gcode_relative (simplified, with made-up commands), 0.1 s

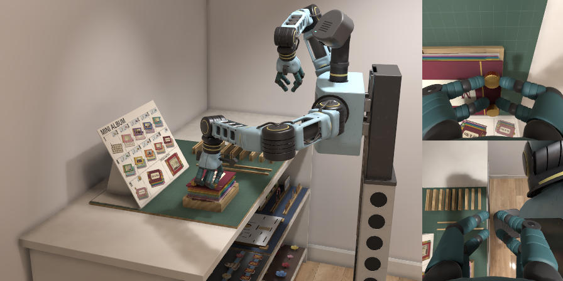R 223 -101 1178, -7 -47 -88, -99 15 0, 11, tips 19 -13 130, 19 14 131, -19 14 131, -19 -14 131. L 453 274 902, 9 -2 -100, 16 99 0, 17, tips 19 16 109, 19 -17 109, -19 -12 107, -19 12 107. Base. Camera 57 2023 1669, 20 -93 -32, -98 -21 0

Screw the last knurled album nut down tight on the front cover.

T2 G91 G1 X-1.0 Y-1.8 Z0.4 A0.0 B0.2 C-7.2 S1.1
T2 M100 (ring) 0.0 -1.5 -0.7
